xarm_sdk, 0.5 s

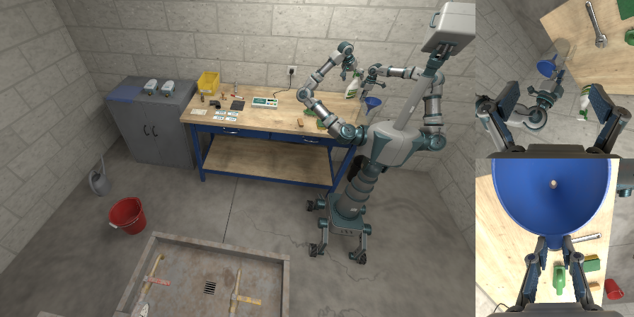R 491 39 1106, 0 -1 -100, -99 16 0, 21. L 355 199 1310, 13 -52 -85, 54 75 -38, 96. Base. Camera -1052 698 1954, 69 12 -72, 16 -99 -1
right.set_servo_cartesian([490.9, 38.7, 1106.2, -179.8, -0.4, -98.9])
right.set_gripper_position(183)
left.set_servo_cartesian([354.7, 199.4, 1309.8, -156.0, 22.3, 153.6])
left.set_gripper_position(849)
base.move(0.0, 0.0, 0.0)

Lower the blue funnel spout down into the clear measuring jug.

right.set_servo_cartesian([490.1, 38.7, 1057.9, -179.7, -0.4, -99.0])
right.set_gripper_position(0)
left.set_servo_cartesian([354.2, 199.5, 1310.1, -156.0, 22.3, 153.6])
left.set_gripper_position(850)
base.move(0.1, 0.0, 0.0)
